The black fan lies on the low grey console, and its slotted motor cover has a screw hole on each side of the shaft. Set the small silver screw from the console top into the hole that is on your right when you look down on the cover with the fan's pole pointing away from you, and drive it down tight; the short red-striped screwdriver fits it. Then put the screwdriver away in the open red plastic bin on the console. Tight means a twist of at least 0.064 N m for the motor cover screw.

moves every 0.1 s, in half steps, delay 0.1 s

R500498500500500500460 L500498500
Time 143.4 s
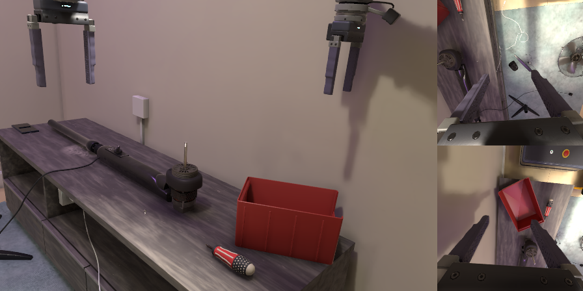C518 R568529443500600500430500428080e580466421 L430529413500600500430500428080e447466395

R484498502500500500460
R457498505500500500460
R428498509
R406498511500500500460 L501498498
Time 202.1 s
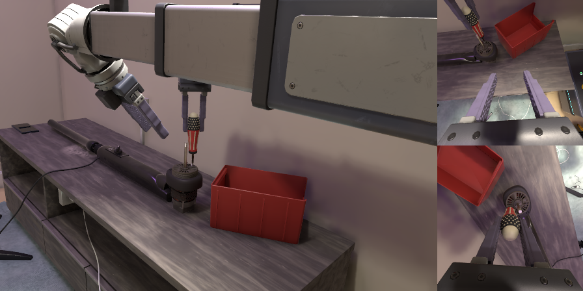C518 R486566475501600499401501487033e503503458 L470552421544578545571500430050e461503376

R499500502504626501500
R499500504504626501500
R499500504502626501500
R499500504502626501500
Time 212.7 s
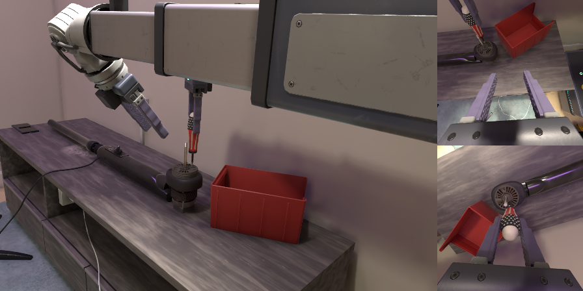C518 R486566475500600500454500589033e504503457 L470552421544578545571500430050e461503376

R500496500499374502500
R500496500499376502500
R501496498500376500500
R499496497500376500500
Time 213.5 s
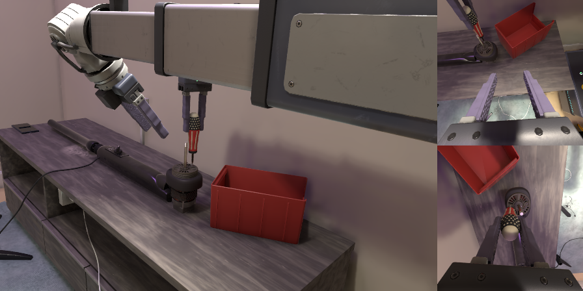C518 R486566475500600500423500436033e504503458 L470552421544578545571500430050e461503376

R501496498500374500500
R501496498500376500500
R501496498500376500500
R501496496500374500500
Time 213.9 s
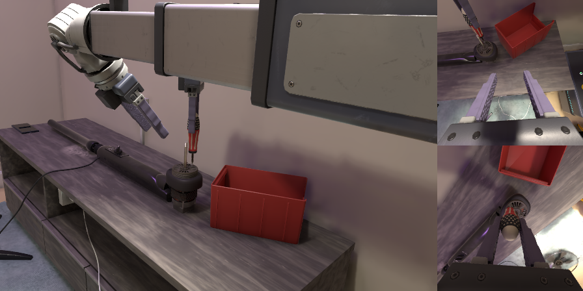C518 R486566475500600500502500400033e504503458 L470552421544578545571500430050e461503376

R501496496499376502500
R501496498499376502500
R502496501500376500500
R503496499500374500500
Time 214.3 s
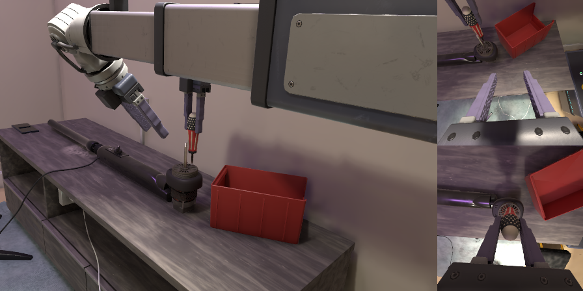C518 R486566475500600500579500439033e504503457 L470552421544578545571500430050e461503376

R503496499500376500500
R503496499499376502500
R503496499499384502500
R502496501500426500500
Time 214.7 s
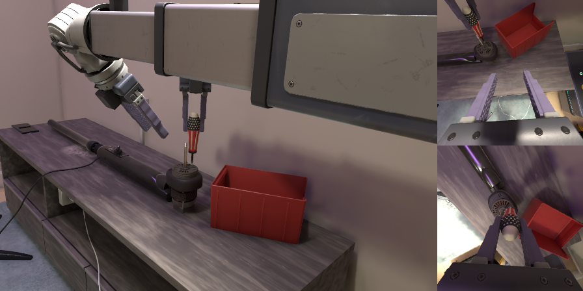C518 R486566475500600500597500524033e504503457 L470552421544578545571500430050e461503376

R500496500500470500500
hold
hold
hold
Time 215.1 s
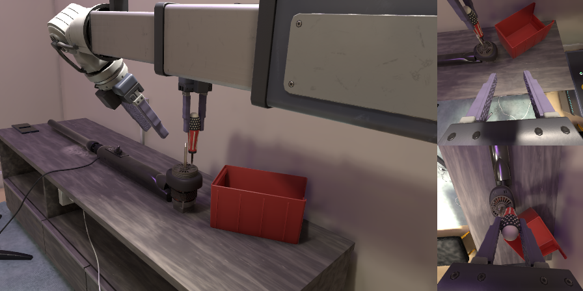C518 R486566475500600500584500554033e504503457 L470552421544578545571500430050e461503376

R501498498
R501502498 L501502498
R501504498 L501506498
hold
R500500500 L500500500
hold
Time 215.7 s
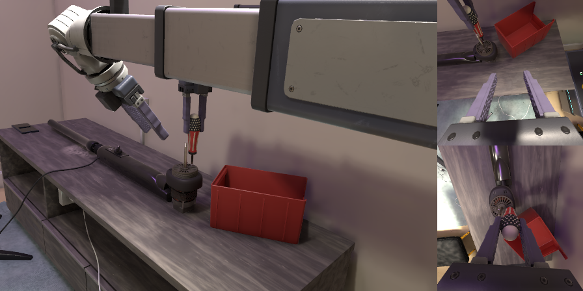C518 R486566474500600500584500554033e504504457 L470552421544578545571500430050e461504376

hold
R500500500500508500500
R500500500500550500500
R500500500500596500500
R500500500500620500500
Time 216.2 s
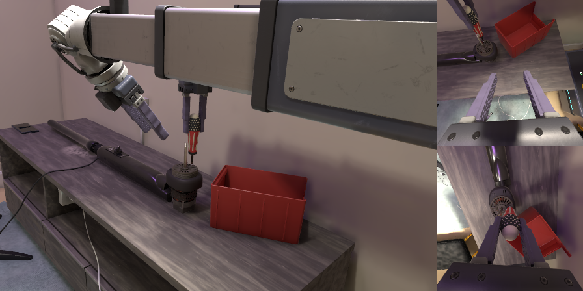C518 R486566474500600500590500543033e504504457 L470552421544578545571500430050e461504376

R500500500500624500500
R499500502501626498500
R499500502501626498500
R499500502501626498500
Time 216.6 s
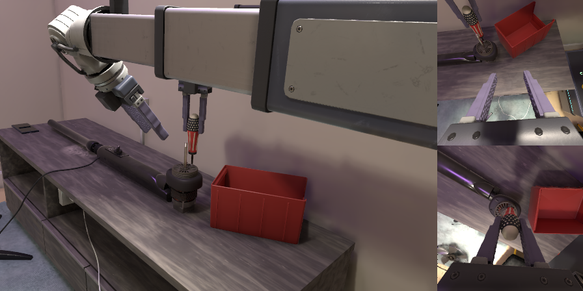C518 R486566474500600500591500459033e504504457 L470552421544578545571500430050e461504376

R499500502500626500500
R501500503500626500500
R501500503501628498500
R501500503501626498500
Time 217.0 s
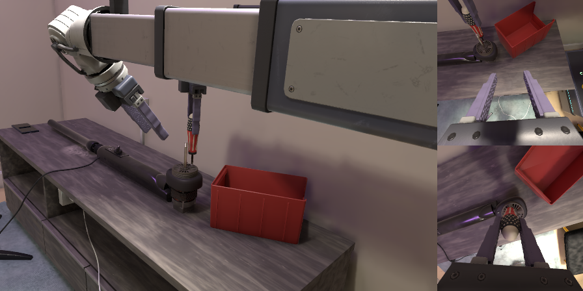C518 R486566475500600500535500406033e504504458 L470552421544578545571500430050e461504376

R501500503501626498500
R501500503501628498500
R503500503501626498500
R504500501500626500500
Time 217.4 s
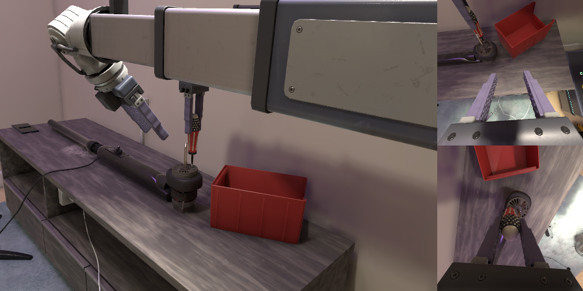C518 R486566475500600500439500420033e504504458 L470552421544578545571500430050e461504376

R504500501500626500500
R504500501501628498500
R502500501501626498500
R502500501501626498500
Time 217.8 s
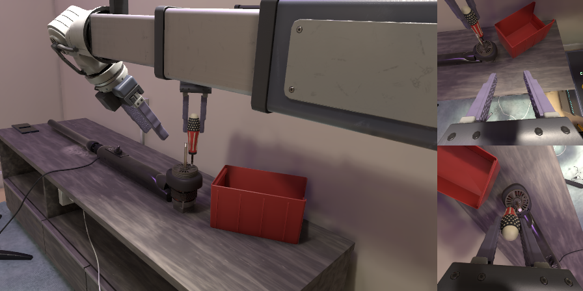C518 R486566475499600500401499486033e504504458 L470552421544578545571500430050e461504376

R502500501499626497500
R503498499500628500500
R503498499500628500500
R503498499500624500500
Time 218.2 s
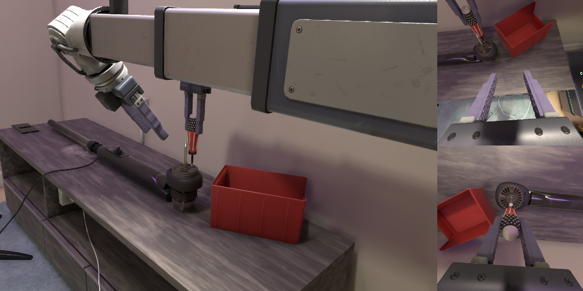C518 R486566475500600500436500577033e504504458 L470553421544578545571500430050e461504376

R501498498499624497500
R501498498501626498500
R501498498500618500500
R500498500500578500500
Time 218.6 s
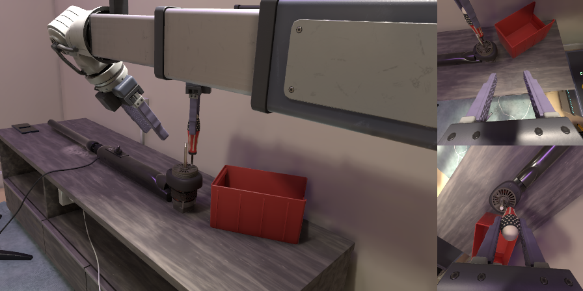C518 R486566475500600500519500598033e504504457 L470553421544578545571500430050e461504376

R500498500
hold
R500498500500502500500
hold
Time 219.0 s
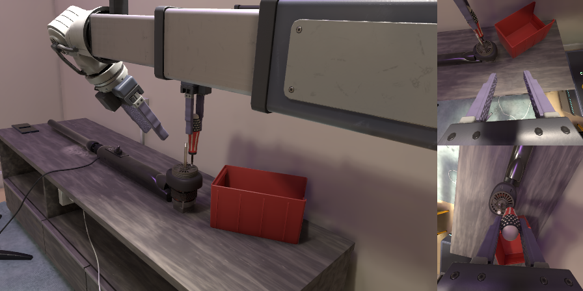C518 R486566475500600500551500586033e504504457 L470553421544578545571500430050e461504376

hold
L500496500
R500494500 L500494500
R502490501 L500492500
hold
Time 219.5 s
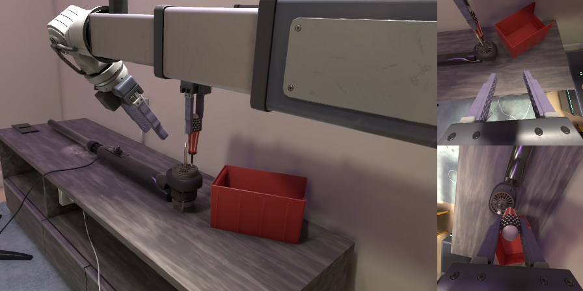C518 R486566475500600500551500586033e504503457 L470552421544578545571500430050e461503376

hold
hold
R500498500500450500500
R500498500500400500500
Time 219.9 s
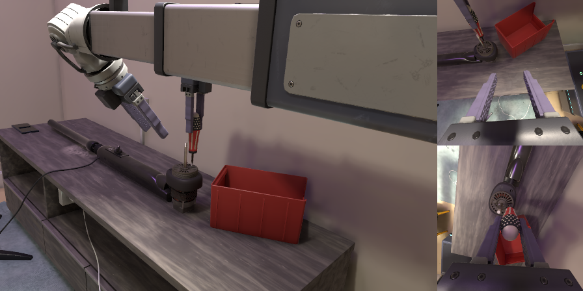C518 R486566475500600500549500587033e504503457 L470552421544578544571500430050e461503376

R500498500500378500500
R500496500500378500500
R500496500500376500500
R500496500498374499500
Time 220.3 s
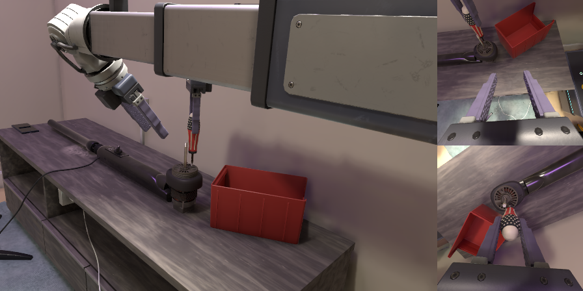C518 R486566475500600500465500594033e504503457 L470552421544578545571500430050e461503376

R500496500498374499500
R500496500500374500500
R500496500499376502500
R500496500499376502500
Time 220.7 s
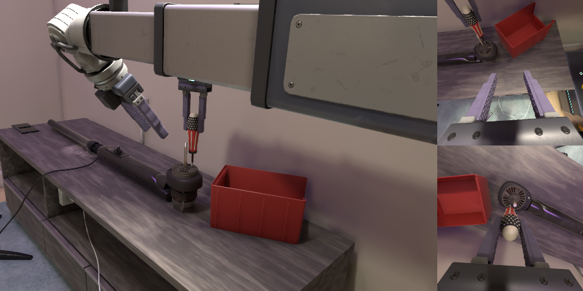C518 R486566475500600500405500531033e504503458 L470552421544578545571500430050e461503376

R500496500500374500500
R499496497500374500500
R499496497500376500500
R499496497500376500500
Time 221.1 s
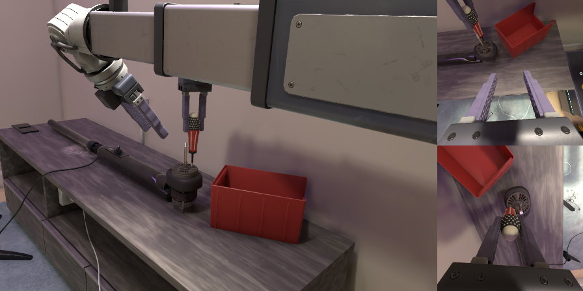C518 R486566475500600500417500445033e504503458 L470552421544578545571500430050e461503376

R499496497500376500500
R501496498500376500500
R501496498500376500500
R501496498500376500500
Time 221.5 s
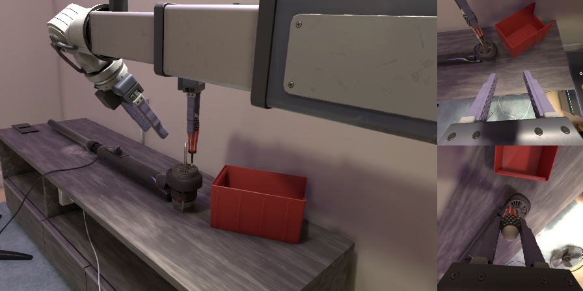C518 R486566475500600500480500402033e503503458 L470552421544578545571500430050e461503376

R501496498500374500500
R503496499499374502500
R503496497499376502500
R503496499500376500500
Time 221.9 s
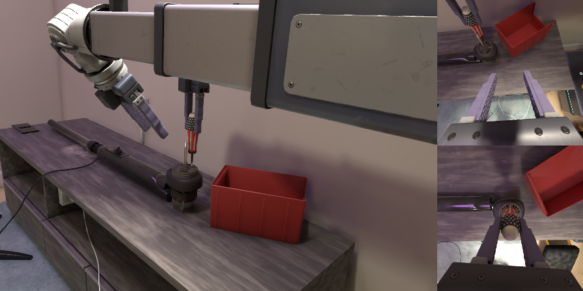C518 R486566475500600499572500431033e504503457 L470552421544578545571500430050e461503376

R501496498500374500500
R503496499500376500500
R503496499499376502500
R503496499499384502500
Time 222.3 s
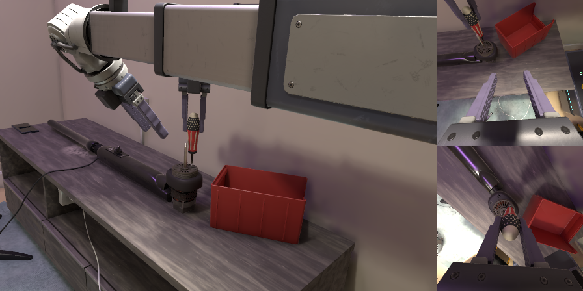C518 R486566474501600500599499513033e504503457 L470552421544578545571500430050e461503376

R502496501500426500500
R500496500500470500500
hold
R501496498
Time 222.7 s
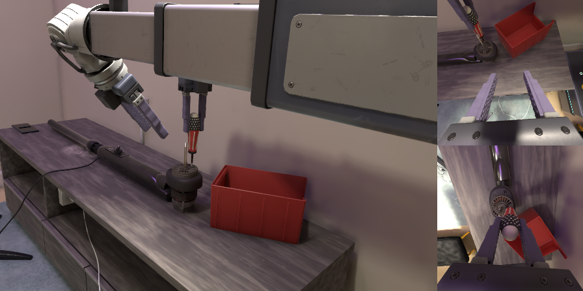C518 R486566474500600500584500555033e504503457 L470552421544578545571500430050e461503376

hold
hold
R502496501
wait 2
R503496499
hold
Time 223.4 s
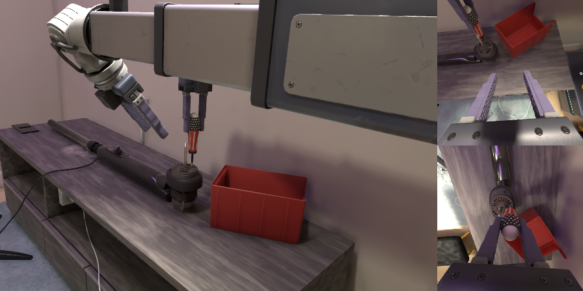C518 R486566475500600499584500554033e504503457 L470552421544578545571500430050e461503376

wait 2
R500500500 L503500499
R500502500 L502502501
R500502500 L500502500
hold
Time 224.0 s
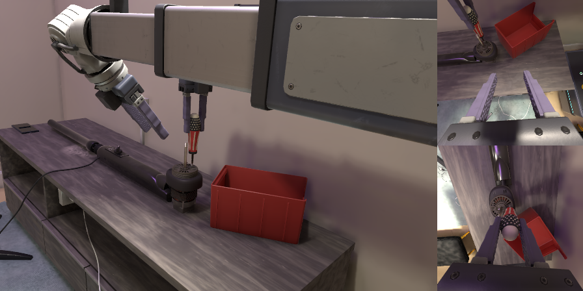C518 R486566475500600500584500554033e504503457 L470552421544578545571500430050e461503376

L501498498
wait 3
R501500498
L501500498
hold
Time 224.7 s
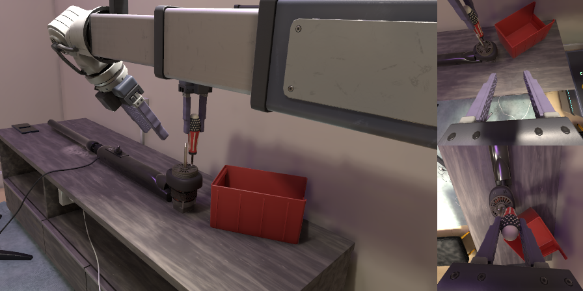C518 R486566475500600500584500554033e504504457 L470553421544578545571500430050e461504376

L500500500
hold
hold
R500500500500508500500
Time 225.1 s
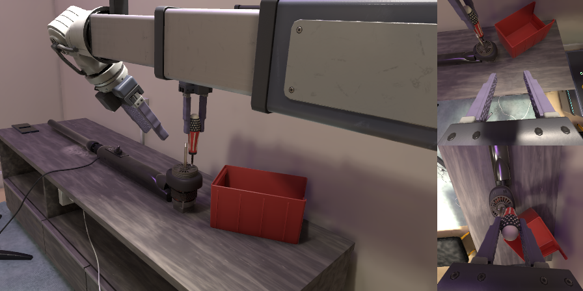C518 R486566474500600500584500554033e504504457 L470553421544578545571500430050e461504376

R500500500500550500500
R500500500500596500500
R500500500500620500500
R497500501500626500500
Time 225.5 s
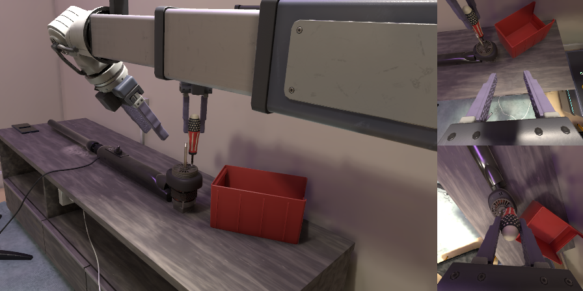C518 R486566474500600500597500524033e504504457 L470553421544578545571500430050e461504376

R499500502501624498500
R499500502501626498500
R499500502500626500500
R500500504500626500500
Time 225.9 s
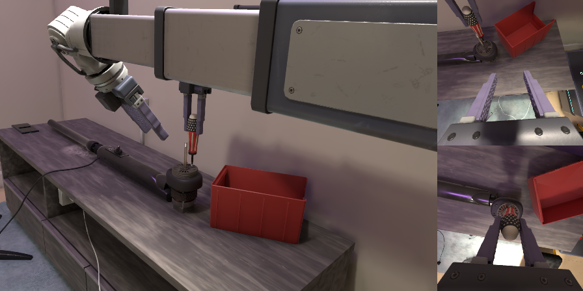C518 R486566474500600500579500439033e504504457 L470553421544578545571500430050e461504376

R500500504501626498500
R500500504501626498500
R501500503501626498500
R503500503501628498500
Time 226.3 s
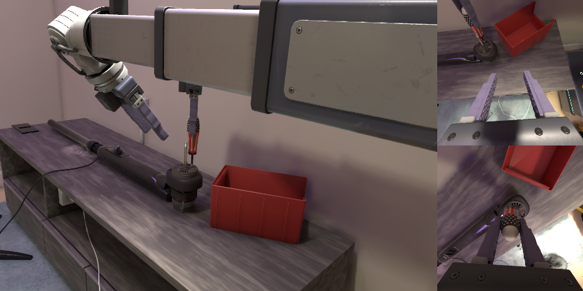C518 R486566475500600499491499400033e504504458 L470553421544578545571500430050e461504376

R503500503501628498500
R503500503501626498500
R504500501501626498500
R504500501501628498500
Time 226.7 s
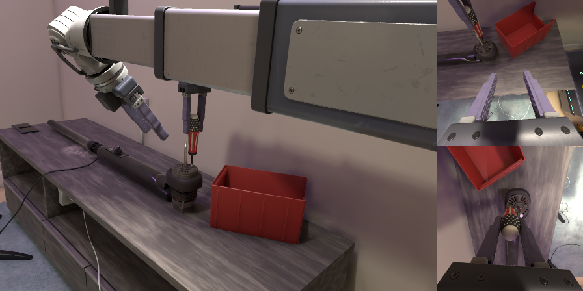C518 R486567475499600500417499445033e504504458 L470553421544578545571500430050e461504376

R504500501501626498500
R504500501499626497500
R504500500499626497500
R504500500501626498500
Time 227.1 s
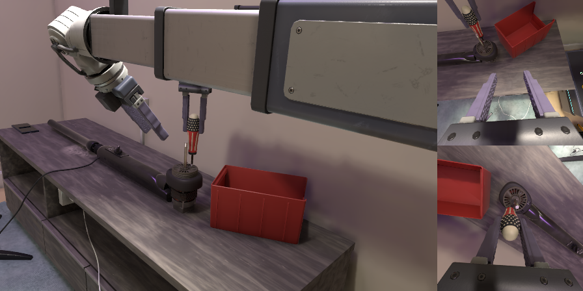C518 R486567475499600500405500531033e504504458 L470553421544578545571500430050e461504376

R504500500501626498500
R503500499499626497500
R503498499499626497500
R503498497501626498500
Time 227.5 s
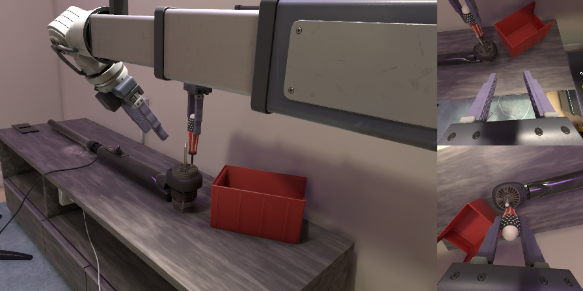C518 R486567475500600500465500594033e505504458 L470553421544578545571500430050e461504376

R501498496501628498500
R501498498500618500500
R501498498498576499500
hold
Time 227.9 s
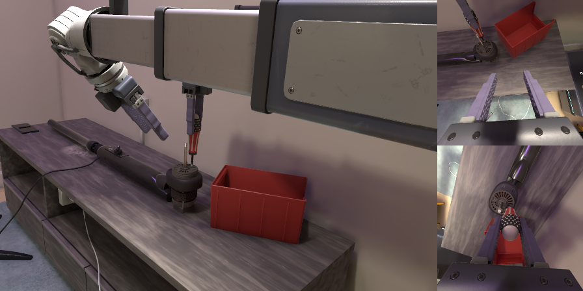C518 R487567475500600500540500592033e505504457 L470553421544578545571500430050e461504376

R500498500500506500500
R501498498500502500500
hold
hold
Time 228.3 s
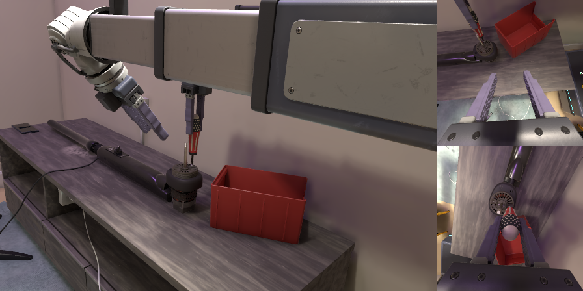C518 R487567475500600500552500586033e505504457 L470553421544578545571500430050e461504376

L500496500
R500494500 L500494500
R500492500 L500492500
hold
hold
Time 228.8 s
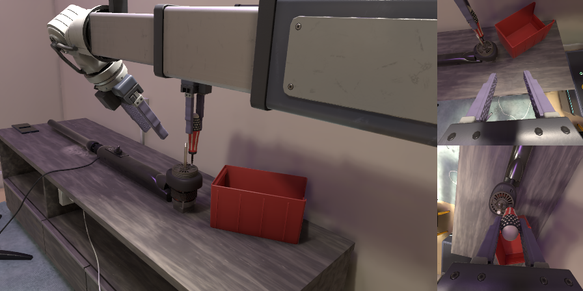C518 R486566475500600500552500586033e505503457 L470552421544578545571500430050e461503376

hold
R502496501500450500500
R502496501500400500500
R502496501500378500500
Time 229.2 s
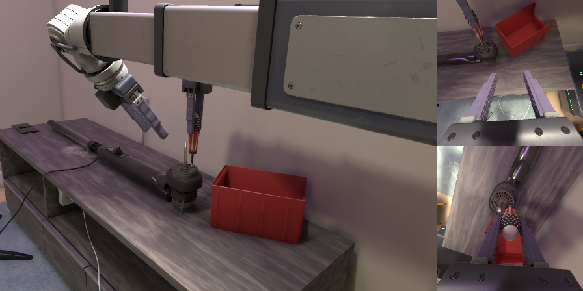C518 R487566475500600500530500595033e505503457 L470552421544578545571500430050e461503376

R500496500500378500500
R500496500500376500500
R500496500500376500500
R500496500500374500500
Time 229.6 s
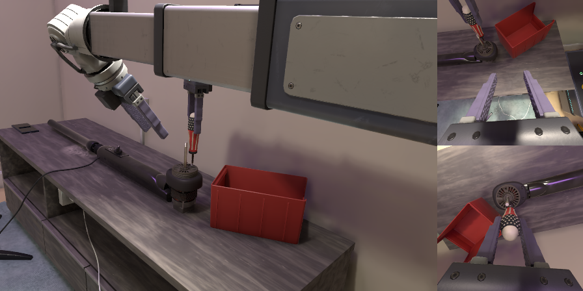C518 R487566475500600500445500584033e504503458 L470552421544578545571500430050e461503376

R500496500500376500500
R498496499500376500500
R498496499500374500500
R500496500500376500500
